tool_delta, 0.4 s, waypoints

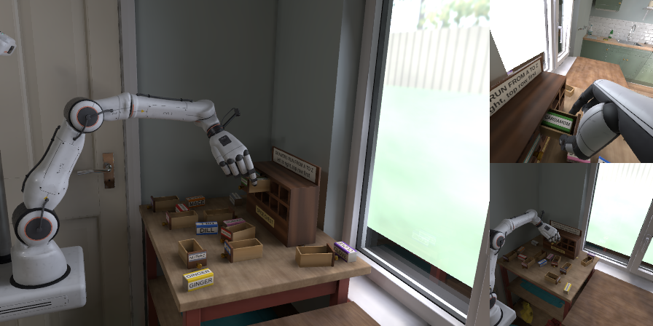R 31 403 1367, 43 89 16, 35 0 -94, 29, tips 20 32 176, 21 101 178, 9 64 89, -15 61 80, -31 59 72. Base. Camera 600, 1 25 97, 100 -3 0

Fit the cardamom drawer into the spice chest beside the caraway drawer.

R510500505500501500484t505527494i503474493m500500500r500500499l501500500
